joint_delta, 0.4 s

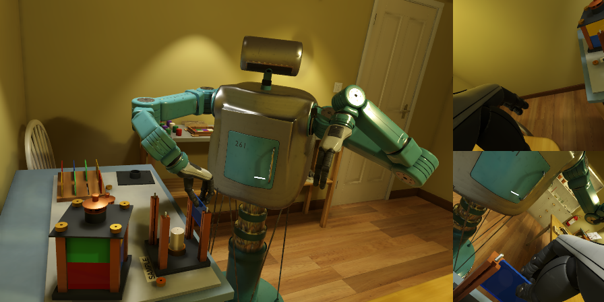R joints 93 18 -91 69 131 -82 -91, 464 -27 959, -6 12 -99, -72 68 13, 0, tips 15 39 124, 23 51 126, 7 52 125. L joints 61 66 -18 143 76 -108 58, 379 285 1100, 0 0 -100, -100 0 0, 96, tips 15 12 123, 21 -106 124, 4 -106 125. Torso joints 290. Base. Camera 1226 361 1384, -88 -37 -29, -42 90 11

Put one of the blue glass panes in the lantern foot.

R440482472458475536441500t503517494i498492497m498491495 L503499500500502498500500 T499 B500500500
